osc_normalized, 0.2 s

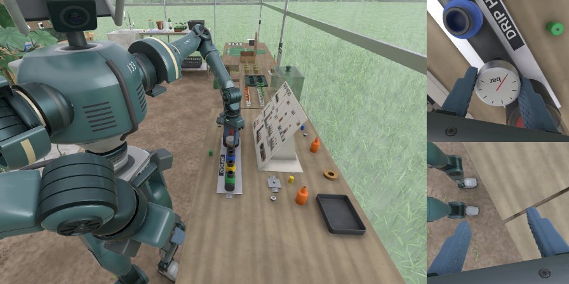R 381 -173 303, -6 43 -90, 99 16 1, 66. L 237 430 100, 1 0 -100, -93 36 -1, 48. Base. Camera 579 -326 648, -41 72 -56, 87 49 -1

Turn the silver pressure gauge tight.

[0.000, 0.000, 0.000, 0.000, 0.000, 0.000, -0.19, 0.001, 0.000, 0.000, 0.001, 0.009, 0.588, -0.11, 0.000, 0.000, 0.000]
